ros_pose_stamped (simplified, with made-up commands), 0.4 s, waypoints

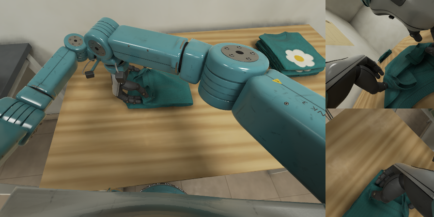R 455 92 852, 5 -68 -73, -7 73 -68, 23, tips 15 28 124, 21 66 125, 4 66 125. L 603 114 850, 13 -55 -83, -18 81 -56, 23, tips 15 -28 124, 21 -66 125, 4 -66 125. Base. Camera 163 3 1279, 51 2 -86, 5 -100 0
right_pose: {position: {x: 0.4550, y: 0.0920, z: 0.8519}, orientation: {x: -0.041, y: 0.930, z: -0.366, w: 0.013}}
right_gripper: {position: 0.0233}
right_thumb: {thumb_x: 0.0152, thumb_y: 0.0278, thumb_z: 0.1242}
right_index: {index_x: 0.0210, index_y: 0.0660, index_z: 0.1250}
right_middle: {middle_x: 0.0042, middle_y: 0.0662, middle_z: 0.1249}
left_pose: {position: {x: 0.6033, y: 0.1137, z: 0.8500}, orientation: {x: -0.106, y: 0.950, z: -0.292, w: 0.036}}
left_gripper: {position: 0.0225}
left_thumb: {thumb_x: 0.0149, thumb_y: -0.0281, thumb_z: 0.1244}
left_index: {index_x: 0.0210, index_y: -0.0656, index_z: 0.1255}
left_middle: {middle_x: 0.0038, middle_y: -0.0656, middle_z: 0.1253}
base: {forward: 0.0000, left: 0.0000, turn_left: 0.000}

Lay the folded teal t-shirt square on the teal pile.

right_pose: {position: {x: 0.4548, y: 0.0963, z: 0.8546}, orientation: {x: -0.040, y: 0.930, z: -0.366, w: 0.013}}
right_gripper: {position: 0.0348}
right_thumb: {thumb_x: 0.0151, thumb_y: 0.0204, thumb_z: 0.1242}
right_index: {index_x: 0.0210, index_y: 0.0725, index_z: 0.1251}
right_middle: {middle_x: 0.0042, middle_y: 0.0726, middle_z: 0.1249}
left_pose: {position: {x: 0.6026, y: 0.1192, z: 0.8529}, orientation: {x: -0.106, y: 0.950, z: -0.291, w: 0.036}}
left_gripper: {position: 0.0329}
left_thumb: {thumb_x: 0.0148, thumb_y: -0.0213, thumb_z: 0.1244}
left_index: {index_x: 0.0210, index_y: -0.0724, index_z: 0.1256}
left_middle: {middle_x: 0.0038, middle_y: -0.0725, middle_z: 0.1253}
base: {forward: 0.0000, left: -0.0001, turn_left: 0.000}
